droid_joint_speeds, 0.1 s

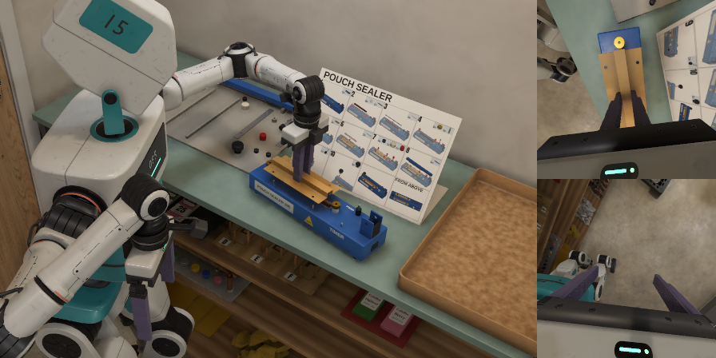R joints 161 78 -118 125 -53 116 -128, 261 -340 265, 0 0 -100, 0 -100 0, 128. L joints 89 56 -77 104 -87 102 15, 449 281 114, 0 0 -100, 55 83 0, 21. Torso joints 343. Base. Camera 581 -1134 1250, -12 77 -63, 98 18 3

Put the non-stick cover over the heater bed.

[-0.01, 0.01, -0.01, -0.01, -0.02, 0.01, -0.02, 0.00, -0.07, -0.03, -0.04, -0.01, -0.07, -0.08, 0.01, 0.88, 0.000, 0.000, 0.000, 0.00]
